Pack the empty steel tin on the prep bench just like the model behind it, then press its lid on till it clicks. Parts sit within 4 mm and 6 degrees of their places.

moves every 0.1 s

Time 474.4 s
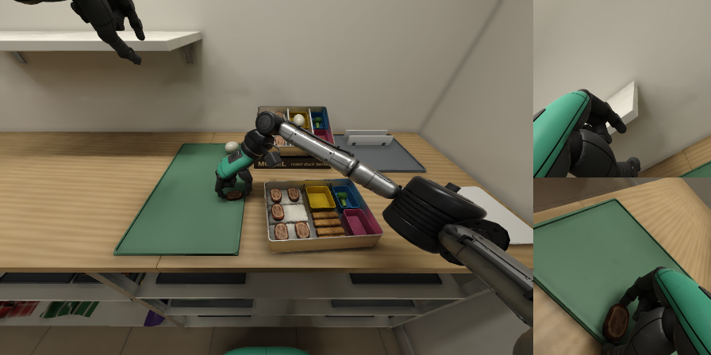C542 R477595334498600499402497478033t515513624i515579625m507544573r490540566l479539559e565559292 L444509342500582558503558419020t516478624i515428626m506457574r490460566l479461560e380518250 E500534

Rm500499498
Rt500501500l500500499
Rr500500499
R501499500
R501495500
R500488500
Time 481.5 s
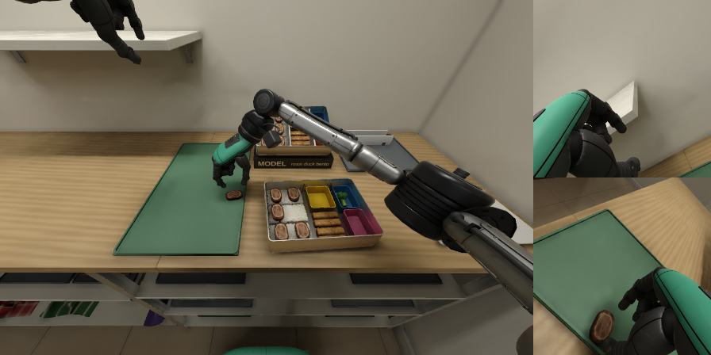C543 R477584335499600499402499478023t515519625i515572625m506543574r490540566l478539559e565553294 L444509342500582558503558419020t516478624i515428626m506457574r490460566l479461560e380518249 E500534

Rt500505500i500495500
Rt500505500i500495500
Rt500505500i500495500
Rt500505500i500495500
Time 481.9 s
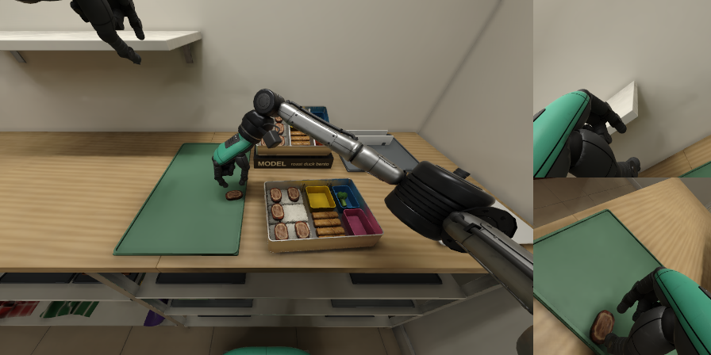C543 R477584335499600499402499478015t515525625i515567626m506543574r490540566l478539559e565553294 L444509342500582558503558419020t516478624i515428626m506457574r490460566l479461560e380518250 E500534

Rt500505500i500495500
R500498500t499505500i500494500
R500494500t499505500i500494500
R500490500t500505500i501494500
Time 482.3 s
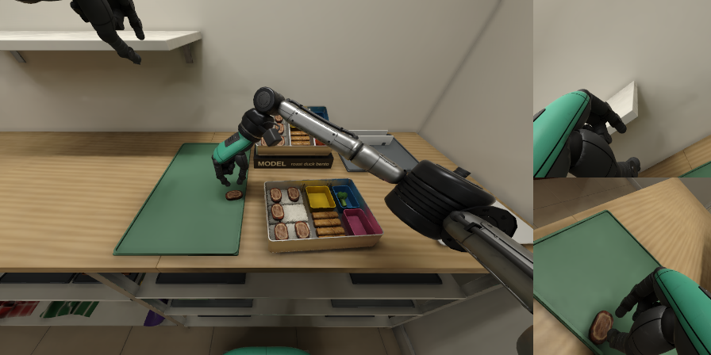C543 R477583335499600499402499478006t515531625i515560626m506543574r490540566l478539559e565553294 L444509342500582558503558419020t516478624i515428626m506457574r490460566l479461560e380518250 E500534

R500487500t500505500i501494500
R499488500t500496500i499507500
R497493500t500489500i499514500
R497498500t500483500i499520500
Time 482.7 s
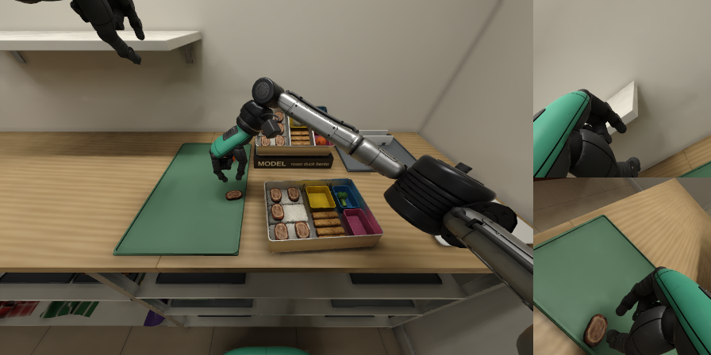C542 R476579335499600499402499478014t515526625i515567626m506543574r490540566l478539559e564551295 L444509342500582558503558419020t516478624i515428626m506457574r490460566l479461560e380518250 E500534

R498500500t500482500i499520500
Rt500485499i500515499
hold
Rt500495500
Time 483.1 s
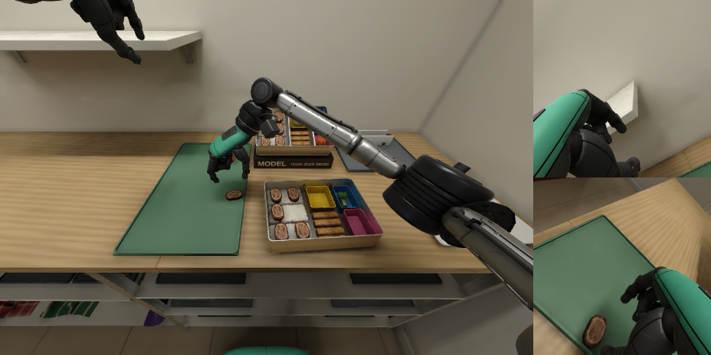C543 R476579335499600499402499478039t515510624i515585625m506543574r490540566l478539559e563551295 L444509342500582558503558419020t516478624i515428626m506457574r490460566l479461560e380518250 E500534

Ri500501500
hold
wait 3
R502506499500500501500
R504512499500501501500
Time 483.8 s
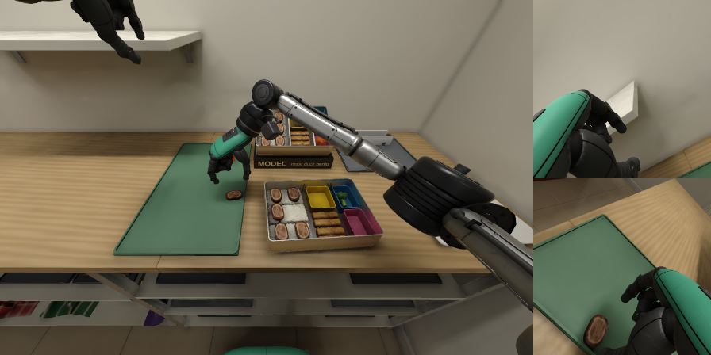C542 R476581335499600499402498478041t515508625i515585625m506543574r490540566l478539559e564552295 L444509342500582558503558419020t516478624i515428626m506457574r490460566l479461560e380518250 E500534

R504519500500501501500
R502522500
R500525499
R500524500
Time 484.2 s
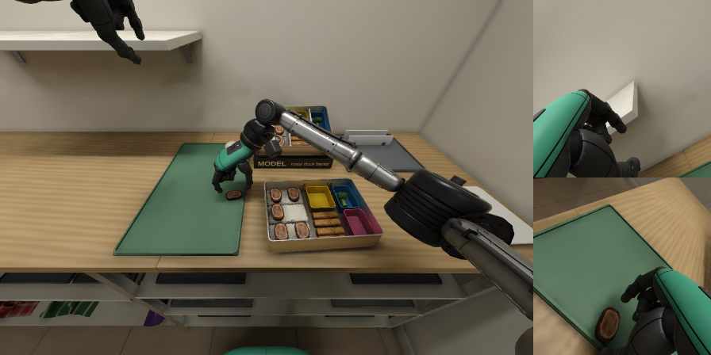C543 R477590335498600499402498479041t515508625i515585625m506543574r490540566l478539559e565556293 L444509342500582558503558419020t516478624i515428626m506457574r490460566l479461560e380518250 E500534

R500519500
R500512500
R500506500
hold
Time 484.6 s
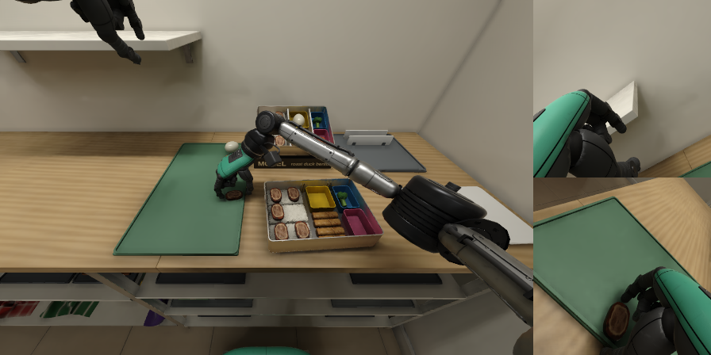C542 R477595335498600499402498479041t515508625i515585625m506543574r490540566l478539559e565559292 L444509342500582558503558419020t516478624i515428626m506457574r490460566l479461560e380518250 E500534

hold
Rt500501500i500497500
Rt500504500i500494500
hold
Ri500495500
Rt500503500i500495500
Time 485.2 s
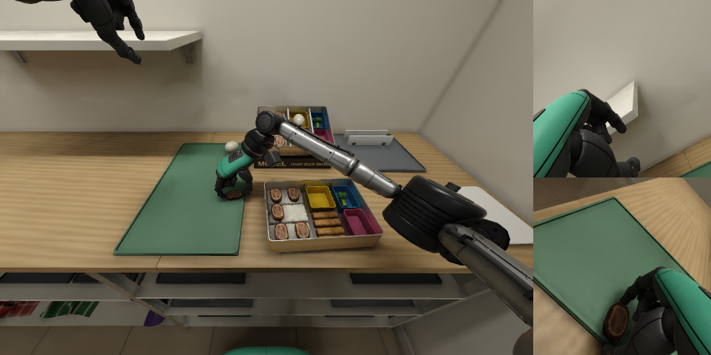C542 R477595335498600499402498479035t515512625i515580625m506543574r490540566l478539559e565559292 L444509342500582558503558419020t516478624i515428626m506457574r490460566l479461560e380518250 E500534

Rt500503500i500495500
Rt500503500i500500501
Rt500504500i500501500
Rt500501500i500498500
Rm500500498r500500499l501500499
Ri500496500r500500498
Rl500500498
Rt500501500m501500499
hold
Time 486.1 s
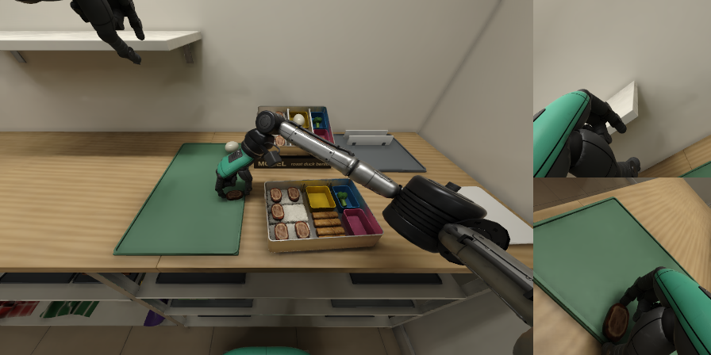C542 R477595335498600499402498479033t515513625i515579626m506543572r490540564l478539557e565559292 L444509342500582558503558419020t516478624i515428626m506457574r490460566l479461560e380518250 E500534

Rm500500499
R500499500r500501499
R500495500
R500488500
R500479500500500499500t500501500
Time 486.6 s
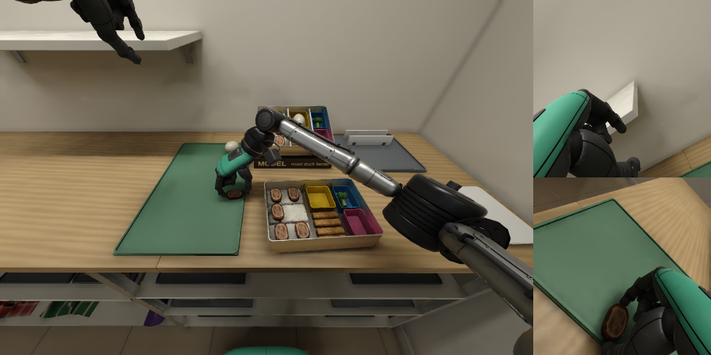C543 R477593335498600499402498479032t515514625i515578626m506543571r490541563l478539557e565558292 L444509342500582558503558419020t516478624i515428626m506457574r490460566l479461560e380518249 E500534

R500474499t500502500i500497500e499484505
R500481499t500503500i500497500
hold
Rt500503500i500496500m500500503r500499503l501500502
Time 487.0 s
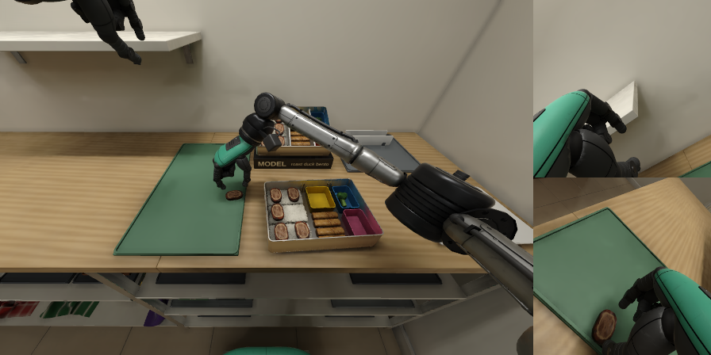C542 R477586335499600499402499479027t515517625i515575626m506543571r490541563l478539557e565554294 L444509342500582558503558419020t516478624i515428626m506457574r490460566l479461560e380518250 E500534

Rt500505500i500494500
Rt500505500i500494500
Rt500505500i500494500l500500501
Rt500505500i500494500
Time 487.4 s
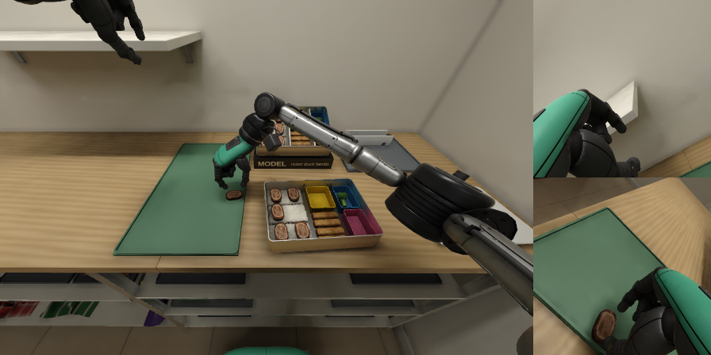C542 R477586335499600499402499479019t515522625i515569626m506543574r490540566l479539559e565554294 L444509342500582558503558419020t516478624i515428626m506457574r490460566l479461560e380518250 E500534

Rt500505500i500494500
R500497500t500506500i500494500
R500493500t500506500i500493500
R500488500t500506500i501493500
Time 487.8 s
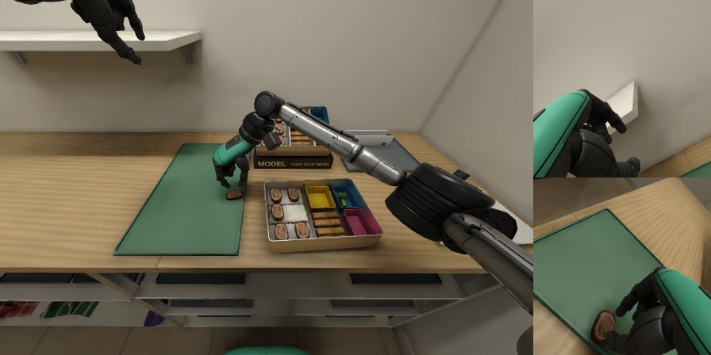C542 R477585335499600499402499479009t515528625i515561626m506543574r490540566l479539560e565554294 L444509342500582558503558419020t516478624i515428626m506457574r490460566l479461560e380518249 E500534

R500484499t500506500i501493500
R499485500t500497499i500508499
R497491501500499500500t500490499i499515499
R496497501t500484500i499521500
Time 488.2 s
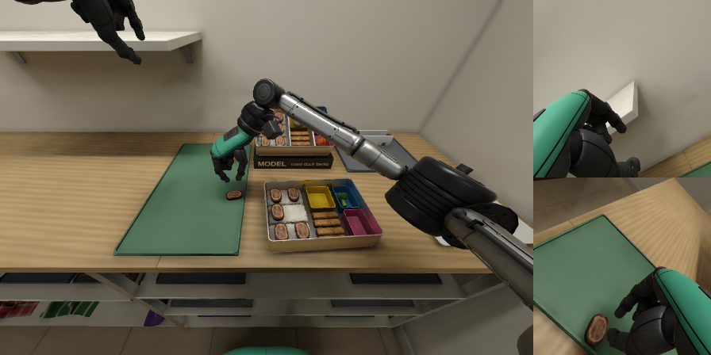C542 R477580335499600499402499479010t515528624i516564625m506543574r490540566l479539560e564551295 L444509342500582558503558419020t516478624i515428626m506457574r490460566l479461560e380518250 E500534

Rt500482500i499520500
Rt500485500i500515500
hold
hold
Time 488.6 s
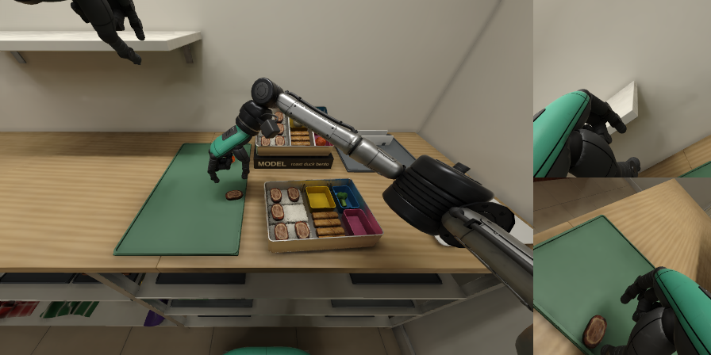C542 R476579335499600499402499478039t515510624i515584625m506543574r490540566l479539560e563551295 L444509342500582558503558419020t516478624i515428626m506457574r490460566l479461560e380518250 E500534

Ri500501500
R500500500
hold
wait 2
R502506499
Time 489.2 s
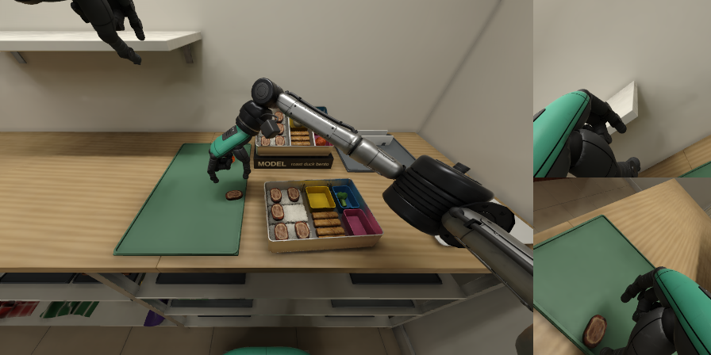C542 R476580335499600499402499478041t515508624i515585625m506543574r490540566l479539560e563551295 L444509342500582558503558419020t516478624i515428626m506457574r490460566l479461560e380518250 E500534

R504513499500500501500
R504520500
R502522501
R500524500
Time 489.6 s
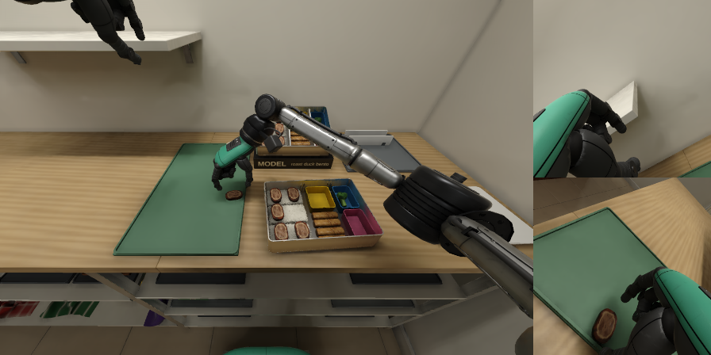C542 R477588335498600498402498478041t515508624i515585625m506543574r490540566l479539560e565555294 L444509342500582558503558419020t516478624i515428626m506457574r490460566l479461560e380518250 E500534

R500523500
R500519499
R501513500
R500507500
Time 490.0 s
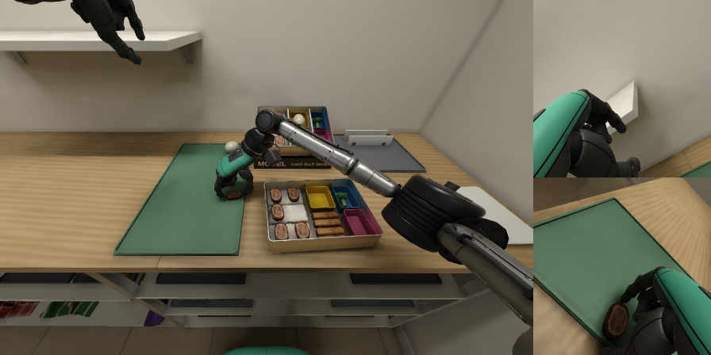C542 R477595335498600498402498478041t515508624i515585625m506543574r490540566l479539560e565559292 L444509342500582558503558419020t516478624i515428626m506457574r490460566l479461560e380518250 E500534

hold
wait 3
Rt500503500i500497500
Rt500506500i500495500
R500500500
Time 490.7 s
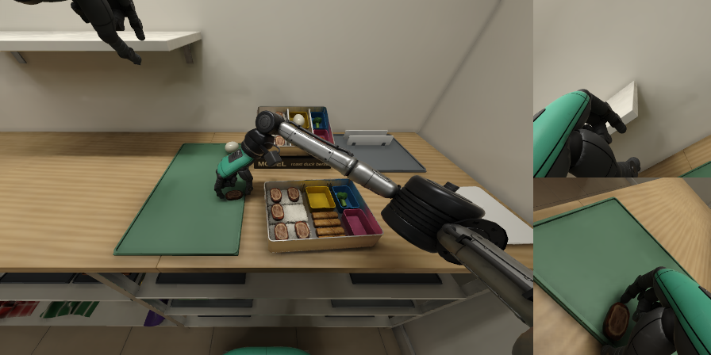C542 R477595335498600498402497478037t515512624i515584625m506543574r490540566l479539560e565559292 L444509342500582558503558419020t516478624i515428626m506457574r490460566l479461560e380518250 E500534

Rt500504500
R501500500t500499500i500495500
Ri500495500
hold
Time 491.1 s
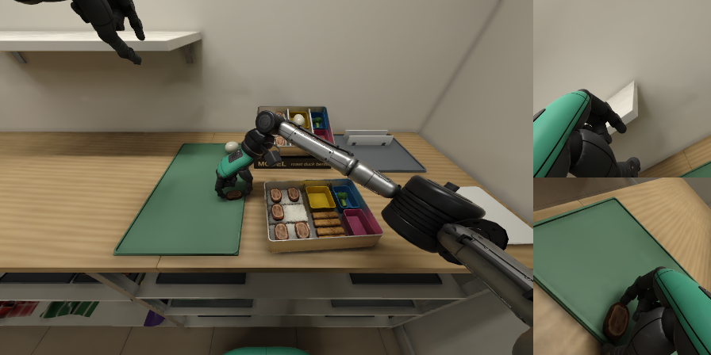C542 R477595335498600498402497478036t515512624i515581626m506543574r490540566l479539560e565559292 L444509342500582558503558419020t516478624i515428626m506457574r490460566l479461560e380518250 E500534

Ri500495500
Ri500495500
Ri500495500
Ri500498500
Rt500502500i500498500m500500499r500500499l500500499
Rm500500498r500500498
Rt500502500i500497500l500500498
Rt500502500m500500498r500501498
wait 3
R500495500
